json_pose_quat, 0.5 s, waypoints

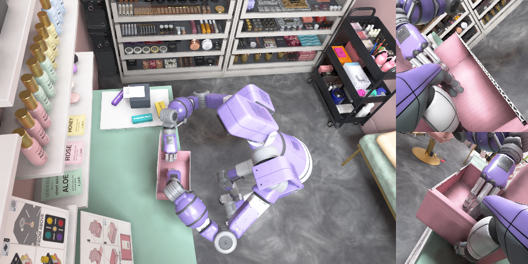R 457 -107 843, 1 6 -100, 8 99 6, 13, tips 15 41 123, 20 69 125, 4 68 124, -12 67 121. L 467 48 837, 5 -2 -100, 17 99 -1, 79, tips 15 0 125, 21 -93 126, 4 -94 126, -12 -95 122. Base. Camera 566 588 2180, -17 -51 -84, -98 18 8
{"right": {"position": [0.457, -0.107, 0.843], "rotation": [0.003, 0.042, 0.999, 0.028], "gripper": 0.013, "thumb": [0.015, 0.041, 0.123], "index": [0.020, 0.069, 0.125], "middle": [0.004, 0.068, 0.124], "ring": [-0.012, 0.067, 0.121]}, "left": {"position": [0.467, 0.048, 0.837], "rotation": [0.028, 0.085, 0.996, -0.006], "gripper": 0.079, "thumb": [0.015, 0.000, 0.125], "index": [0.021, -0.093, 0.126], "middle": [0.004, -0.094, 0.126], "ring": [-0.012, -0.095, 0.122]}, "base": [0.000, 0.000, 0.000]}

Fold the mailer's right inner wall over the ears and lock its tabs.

{"right": {"position": [0.458, -0.106, 0.846], "rotation": [0.008, 0.042, 0.996, 0.084], "gripper": 0.000, "thumb": [0.019, 0.071, 0.107], "index": [0.021, 0.051, 0.119], "middle": [0.004, 0.060, 0.122], "ring": [-0.012, 0.061, 0.119]}, "left": {"position": [0.467, 0.049, 0.828], "rotation": [0.026, 0.086, 0.996, -0.001], "thumb": [0.014, -0.001, 0.125], "index": [0.021, -0.094, 0.125], "middle": [0.004, -0.095, 0.126]}}
